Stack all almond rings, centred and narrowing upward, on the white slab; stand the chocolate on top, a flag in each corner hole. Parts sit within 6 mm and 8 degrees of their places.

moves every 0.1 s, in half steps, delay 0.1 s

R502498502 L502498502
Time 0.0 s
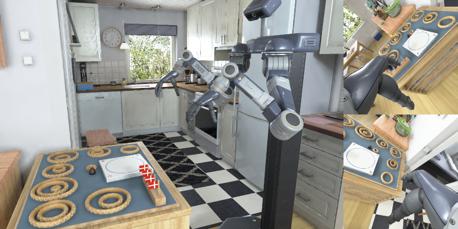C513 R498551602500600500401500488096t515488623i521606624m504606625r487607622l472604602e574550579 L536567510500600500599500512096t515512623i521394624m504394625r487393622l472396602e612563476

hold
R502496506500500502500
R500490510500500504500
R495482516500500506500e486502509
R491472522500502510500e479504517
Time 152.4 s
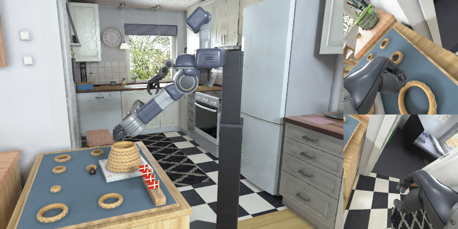C513 R472563697499600500400499508023t515528624i524566625m506565625r490540566l478539559e571540699 L430619593500600500598500520000t515458624i524448625m506448625r490460565l479461559e461572519

Li500486500
Li500492500
hold
hold
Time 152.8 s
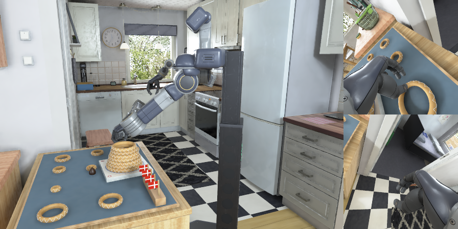C513 R472563697499600500400499508023t515528624i524566625m506565625r490540566l478539560e571540699 L430619593500600500598500521021t515471624i524435625m506435625r490460566l479461560e462572519

L502500496
L504508496
L504516496
L504524494e502504496
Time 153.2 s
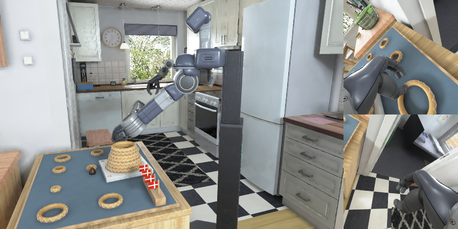C513 R472563697499600500400499508023t515528624i524566625m506565625r490540566l478539559e571540699 L430620592500600500598500520023t515472624i524435625m506434625r490460566l479461560e462573519

L506528492
L504524494
L502522496
L502518498
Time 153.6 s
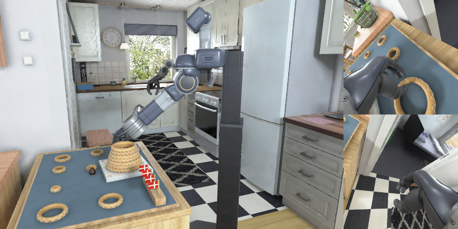C513 R472563697499600500400499508023t515528624i524566625m506565625r490540566l478539559e571540699 L431626592500600500598500520023t515472624i524435625m506434625r490460566l479461560e463574518

L502514498
L502508498
hold
hold
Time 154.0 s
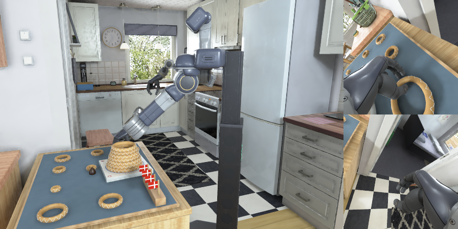C513 R472563697499600500400499508023t515528624i524566625m506565625r490540566l478539559e571540699 L431629592500600500598500521023t515472624i524435625m506434625r490460566l479461560e464576518

Lt500496500i500505500m500505500
hold
Lt500496500m500505500
Lt500497500i499506500m500505500
Lt500497500i499506500m500505500
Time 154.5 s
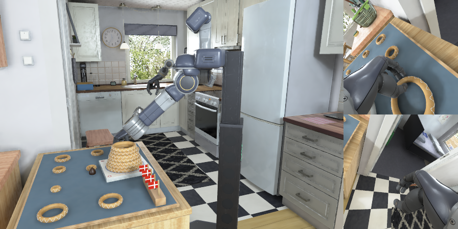C513 R472563697499600500400499508023t515528624i524566625m506565625r490540566l478539559e571540699 L431629591500600500598500521015t515468624i524438626m506440625r490460566l479461560e464575518

Lt500497500i499507499m500505500
L504502498500500498500t500501500i500509499m500500499
L502502498
Lt500494499i499503499m500503499l500500499
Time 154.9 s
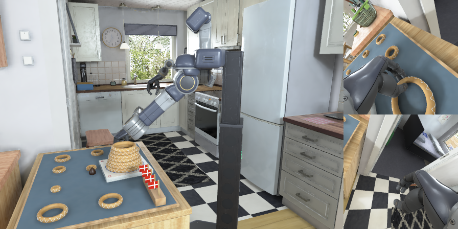C513 R472563697499600500400499508023t515528624i524566625m506565625r490540566l478539560e571540699 L431629591500600500598500521011t515469625i524444626m506442625r490460566l479461560e464575518

Lt501487497i499503498m500506499r500500497l500500497
Lt501483495i498505497m500507497
Lt501486495r500500497l501500497
Lt501487496r500500497l501499498
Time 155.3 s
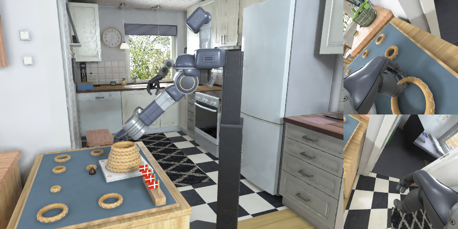C513 R472563697499600500400499508023t515528624i524566625m506565625r490540566l478539560e571540699 L431629592500600500598500521008t515467624i524443626m506443625r490460563l479461557e464575518

Ll501499498
L502498498r500500497l500500498
L502494498
L500488498r500499497l500500498
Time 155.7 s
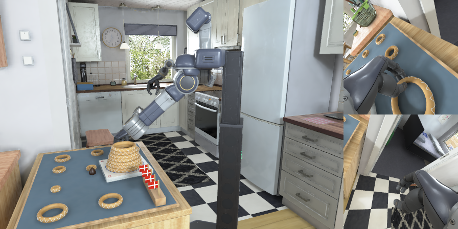C513 R472563697499600500400499508023t515528624i524566625m506565625r490540566l478539559e571540699 L431629592501600500598499521008t515467624i524443626m506443625r490460560l479460554e464575518

L500480496
L502474496r500499498l500499498
L502472498
L500472498r500499498e490486502
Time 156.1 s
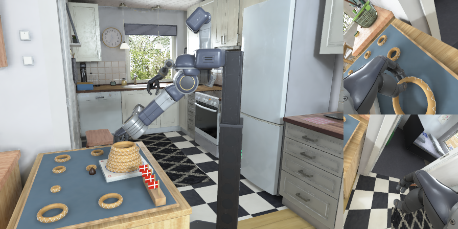C513 R472563697499600500400499508023t515528624i524566625m506565625r490540566l478539559e571540699 L431625591501600500598499521008t515467624i524444625m506444624r490459558l479459552e463575518

L500472498e488486502
L502478498l500499499e492490502
L502484498
L500490498
